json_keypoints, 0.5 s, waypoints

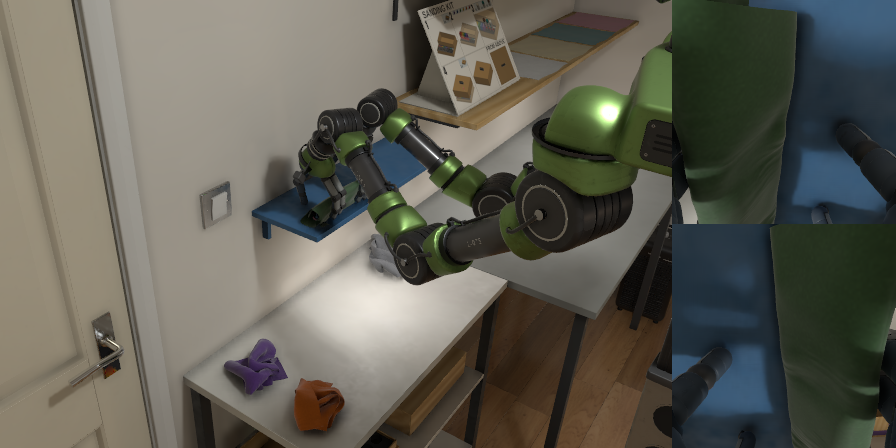R 733 -72 348, 0 8 -100, -100 -6 0, 76, tips 0 -47 146, 12 48 147, -12 46 147. L 728 31 348, 1 -9 -100, 100 6 0, 76, tips 0 47 146, 12 -48 146, -12 -46 147. Camera -189 1071 1093, 55 -67 -50, -76 -64 1
{"right": {"points": [733.7, -81.8, 467.8, 781.6, -69.0, 348.3, 685.4, -74.6, 348.0], "thumb": [0.0, -46.8, 145.9], "index": [11.5, 47.9, 146.7], "middle": [-11.5, 45.5, 146.8]}, "left": {"points": [727.0, 41.5, 467.9, 775.8, 33.5, 348.4, 679.8, 27.6, 348.4], "thumb": [0.0, 46.7, 145.6], "index": [11.5, -47.6, 146.4], "middle": [-11.5, -45.5, 146.9]}}

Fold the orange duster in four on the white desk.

{"right": {"points": [742.3, -81.5, 468.0, 795.5, -68.3, 348.1, 686.6, -74.6, 348.7], "thumb": [0.0, -54.0, 145.9], "index": [11.5, 53.0, 146.7], "middle": [-11.5, 52.4, 146.8]}, "left": {"points": [734.8, 41.5, 468.1, 789.1, 34.0, 348.3, 680.5, 27.3, 348.9], "thumb": [0.0, 54.0, 145.7], "index": [11.5, -52.7, 146.6], "middle": [-11.5, -52.3, 146.9]}}
